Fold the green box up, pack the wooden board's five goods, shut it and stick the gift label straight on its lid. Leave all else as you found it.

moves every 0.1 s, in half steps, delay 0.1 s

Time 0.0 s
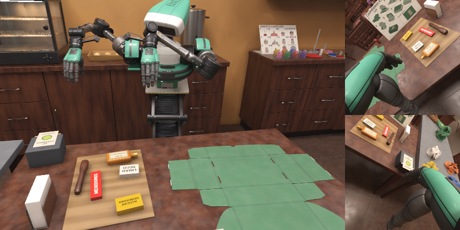C526 R385583530500600501504501400096t515488623i521606624m504606625r487607622l472604602e386534638 L474573494499600500496500600096t515512623i521394624m504394625r487393622l472396602e546568529

hold
R501492501 L500492503
R500478503e483504505 L500476503e497480508
R498460504497500500500e473496506 L500456503497500500500e495466515
R498444504e472480505 L498442504e489458521
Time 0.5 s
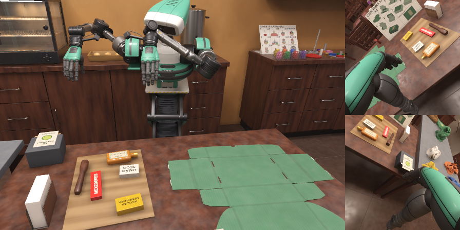C526 R385580530500600500504500400096t515488623i521606624m504606625r487607622l472604602e385535638 L474570493499600500496500600096t515512623i521394624m504394625r487393622l472396602e546567529

R500444506e475470499 L500446506e485466519
R500448500e479466498 L501448501e484468521
R500456497e483460497 L500456497e485470519
R502458496e485460495 L500460497e487472518
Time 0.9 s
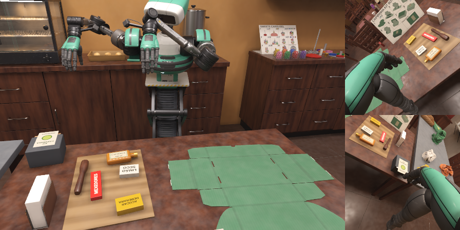C526 R385568530500600499504499400096t515488623i521606624m504606625r487607622l472604602e380530639 L473558495499600499496501600096t515512623i521394624m504394625r487393622l472396602e543558534

R501460499e485462495 L500464497e487474518
R501470499e486460497 L501474499501500501500e492476518
R499488499503500500500e490472495 L500490497e497488514
hold
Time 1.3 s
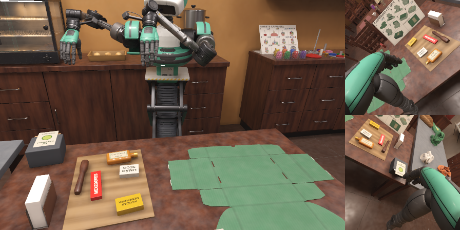C526 R385561530500600500504500400096t515488623i521606624m504606625r487607622l472604602e377522638 L473552494499600500496500600096t515512623i521394624m504394625r487393622l472396602e540553537

R501504499 L500506497501500499500
hold
hold
R501496501
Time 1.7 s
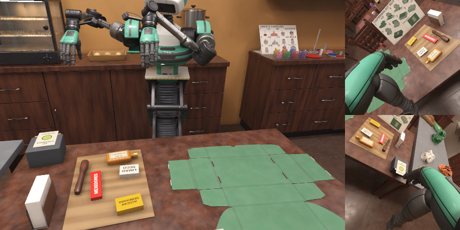C526 R385562529500600501504501400096t515488623i521606624m504606625r487607622l472604602e376520637 L473553493499600500496500600096t515512623i521394624m504394625r487393622l472396602e540553538

B502505502
B507515506
B513528510
B519539514
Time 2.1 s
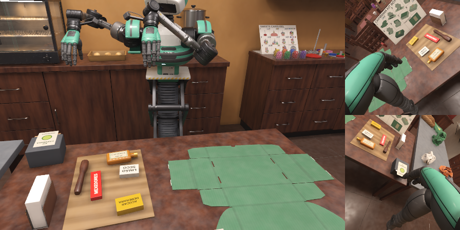C526 R388562528501600501505501400096t515488623i521606624m504606625r487607622l472604602e378520635 L477552492500600500495500600096t515512623i521394624m504394625r487393622l472396602e543553537

B523548518
B526555521
B527559522
B528560522
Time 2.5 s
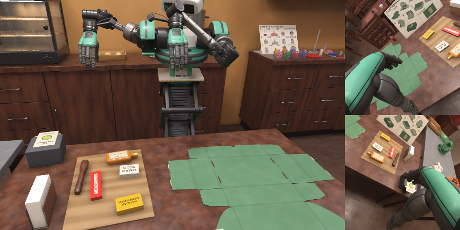C526 R416562513500600501510501401096t515488623i521606624m504606625r487607622l472604602e397520622 L506553482500600500489500599096t515512623i521394624m504394625r487393622l472396602e566553532

B528559522
B526556521
B523549518
B519540515
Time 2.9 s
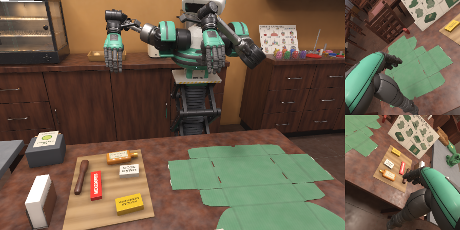C526 R447562498500600501516501401096t515488623i521606624m504606625r487607622l472604602e421520606 L539553473499600500483500599096t515512623i521394624m504394625r487393622l472396602e596553526

B514529511
B508517506
hold
hold
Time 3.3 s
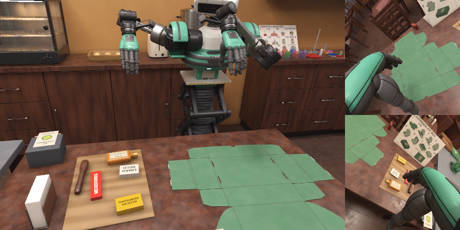C526 R461561492499600501519501402096t515488623i521606624m504606625r487607622l472604602e435520598 L554553470499600500481500598096t515512623i521394624m504394625r487393622l472396602e612553524

hold
hold
hold
hold
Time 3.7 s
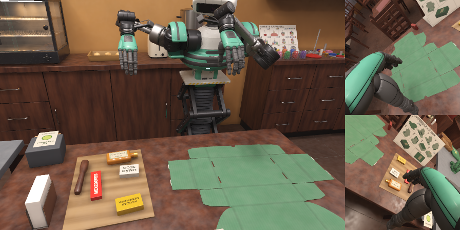C526 R460562493500600501519501402096t515488623i521606624m504606625r487607622l472604602e435520598 L553553470499600500481500598096t515512623i521394624m504394625r487393622l472396602e612553524

hold
hold
hold
hold
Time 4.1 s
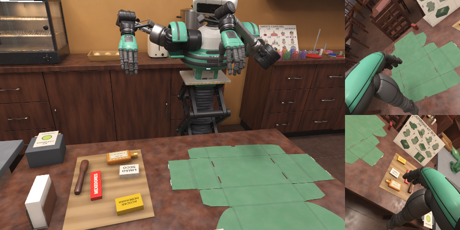C526 R460562493500600501519501402096t515488623i521606624m504606625r487607622l472604602e435520598 L553553470499600500481500598096t515512623i521394624m504394625r487393622l472396602e612553524

Rt500502501i500498501m500498500r500498500l500499501 Lt500498501i500502501m500502500r500502500l500501501
Rt500507501i500493501m500492500r500492500l500495503 Lt500493501i500507501m500508500r500508500l500505503
Rt500511501i500489501m500488500r500488500l500492504 Lt500489501i500511501m500512500r500512500l500508504
Rt500513500i500487500m500488500r500488500l501492504 Lt500487500i500513500m500512500r500512500l500508504
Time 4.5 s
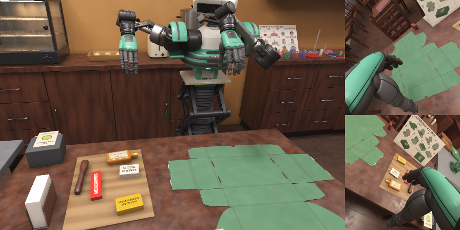C526 R460562493500600501519501402093t515493624i521600625m504601625r488601622l472601604e435520598 L553553470499600500481500598093t515507624i521400625m504399625r488398622l472399604e612553524

Rt500512500i500489500m500488500r500488500l501492504 Lt500488500i500511500m500512500r500512500l501508504
Rt500512500i500489500m500488500r500488500l500493503 Lt500488500i500512500m500512500r500512500l501507503
Rt500514500i500488500m500488500r500488500l500491502 Lt500486500i500512500m500512500r500512500l501510502
Rt500513500i500488500m500488500r500488500l500488501 Lt500487500i500512500m500512500r500512500l500512501
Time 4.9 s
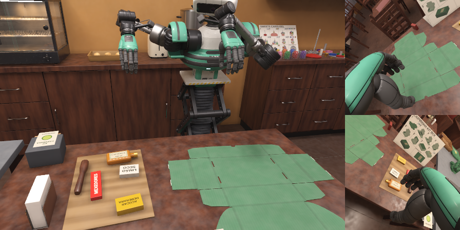C526 R460562493500600501519501402063t515508624i521585626m504586625r488586622l472591608e435520598 L553553470499600500481500598062t515492624i521415626m504414625r488414622l473409609e612553524

Rt500511500i500488500m500488500r500488500l500488500 Lt500489500i500512500m500512500r500512500l500511500
Rt500509500i500495500m500490500r500493500l500489500 Lt500491500i500505500m500510500r500507500l499511500
Rt500502500i500495500m500495500r500495500l500495500 Lt500498500i500505500m500505500r500505500l500504500
Rt500502500i500497500m500497500r500497500l500495500 Lt500498500i500503500m500503500r500503500l500504500
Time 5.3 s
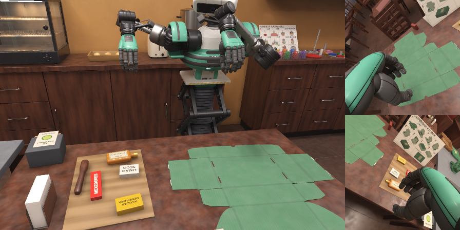C526 R460562493500600501519501402036t515521624i521573625m504572625r488573622l472576609e435520598 L553553470499600500481500598036t515479624i521427625m504428625r488427622l472424609e612553524

Ri500498500m500499500 Li500502500m500501500l500503500
Rt500508498i500496499m500497499 Lt500492498i500504499m500503499
Rt499500500i500499500m500499500 Lt499500500i500501500m500501500
Rt500505499i500496499m500498499 Lt500495499i500504499m500502499
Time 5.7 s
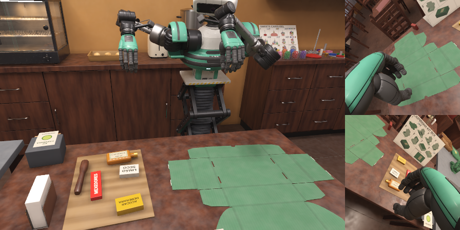C526 R460562493500600501519501402029t515525624i521569625m504569625r488571622l472573609e435520598 L553553470499600500481500598029t515475624i521431625m504431625r488429622l472427609e612553524

Rt500498501i500501500m500501500 Lt500502501i500499500m500499500
hold
Lm500499501
hold
L501502499500502500500
L506508497506506500500
L514520495511514500500
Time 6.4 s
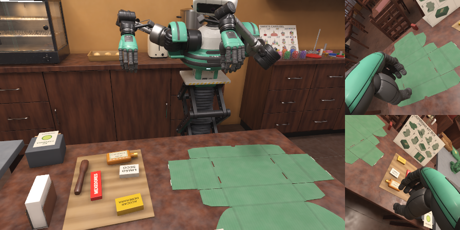C526 R460562493500600501519501402031t515524624i521570625m504570625r488571622l472573609e435520598 L553553470499600500482500598031t515476624i521431625m504430626r488429622l472428609e612553524

L522532491517522501500
L529544490521530502500
L534552487524536505500e525538509
L543560487522542509500e529546514
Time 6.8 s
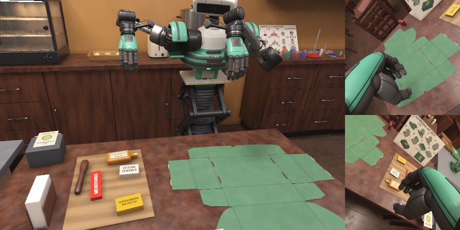C526 R460562493500600501519501402031t515524624i521570625m504570625r488571622l472573609e435520598 L558560469500599513499487599031t515476624i521431625m504430626r488429622l472428609e616556525

L550570486524548513500e536550518
L557576488521554519500e543552523
L563580488515556525500e546556528
L570582489506554530500
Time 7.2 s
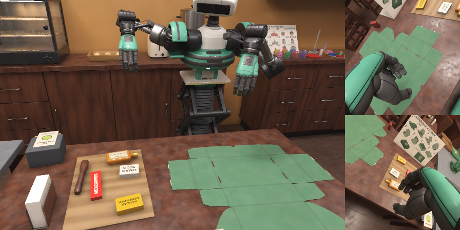C526 R460562493500600501519501402031t515524624i521570625m504570625r488571622l472573609e435520598 L568575467497596529535474590031t515476624i521431625m504430626r488429622l472428609e623566529

L574584491499552534500
L578584492492548538500
L582582494483542538500
L588580494475534537500
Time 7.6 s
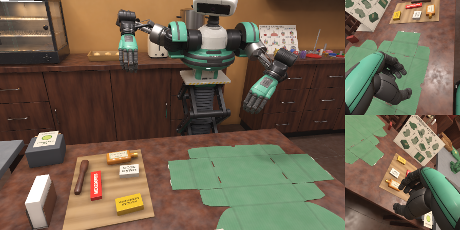C526 R460562493500600501519501402031t515524624i521570625m504570625r488571622l472573609e435520598 L581590465487594531567486573031t515476624i521431625m504430626r488429622l472428609e633577536

L592576496468526536500e546546555
L595570496464518531500e545538557
L596566497461510526500e541532555
L593560500461504520500e535528552
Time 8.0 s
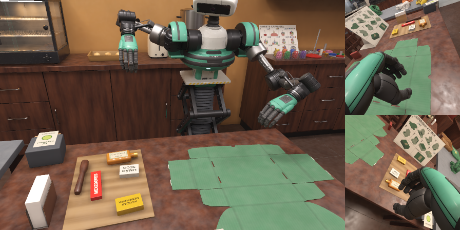C526 R460562493500600501519501402031t515524624i521570625m504570625r488571622l472573609e435520598 L601607463466593512579522557031t515476624i521431625m504430626r488429622l472428609e642587548

L589552501463500516500e532524549
L583544501466496510500e528518545
L576536502469494505500e523514539
L566530503474494502500e517508533
